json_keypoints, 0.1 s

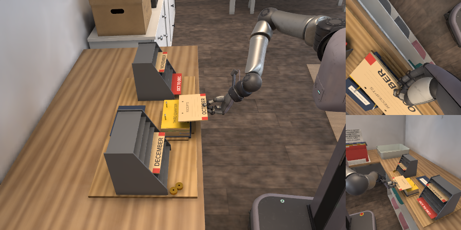R 468 -125 859, 99 10 -10, -10 -1 -99, 0, tips 12 33 104, 19 45 104, 5 44 104, -8 36 47. Base. Camera 419 772 1561, 15 -76 -64, -99 -15 -6
{"arm": {"points": [349.6, -137.9, 871.8, 469.3, -125.2, 869.2, 467.2, -125.4, 849.3], "thumb": [12.2, 33.2, 103.8], "index": [19.1, 44.8, 104.4], "middle": [4.9, 44.0, 104.1], "ring": [-8.3, 36.0, 46.6]}, "base": [0.0, 0.0, 0.000]}

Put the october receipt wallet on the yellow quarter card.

{"arm": {"points": [349.8, -141.5, 871.5, 469.5, -128.9, 868.7, 467.4, -129.1, 848.6], "thumb": [14.0, 53.8, 94.3], "index": [17.9, 36.4, 101.0], "middle": [4.2, 35.6, 100.0], "ring": [-8.3, 35.6, 46.9]}}
